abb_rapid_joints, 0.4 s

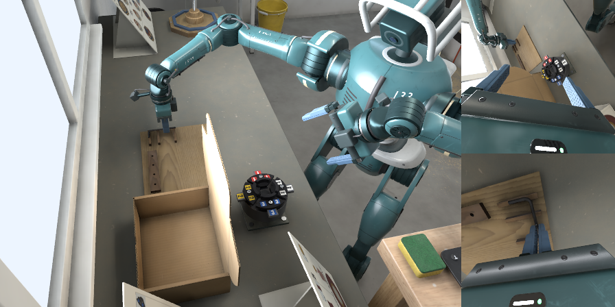R joints 109 78 -118 80 -84 81 36, 425 -547 32, 0 1 -100, -58 -81 0, 5. L joints 121 39 -94 110 -46 55 67, 379 -12 297, 0 -71 -71, 0 71 -71, 110. Torso joints 316. Base. Camera 985 250 878, -52 -47 -71, -68 74 2
T_ROB_R: MoveAbsJ [108.6,78.4,-118.4,80.0,-84.2,80.6,35.7], vmax, fine, tool0;
T_ROB_R: g_MoveTo 4.7;
T_ROB_L: MoveAbsJ [120.8,39.5,-93.6,110.0,-46.4,54.6,67.5], vmax, fine, tool0;
T_ROB_L: g_MoveTo 109.7;
Set_torso [316.0];
Set_base [0.0,0.0,0.0];

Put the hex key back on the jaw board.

T_ROB_R: MoveAbsJ [107.1,78.1,-118.7,79.6,-83.9,79.0,35.6], vmax, fine, tool0;
T_ROB_R: g_MoveTo 0.0;
T_ROB_L: MoveAbsJ [120.8,39.3,-93.6,109.8,-46.4,54.6,67.5], vmax, fine, tool0;
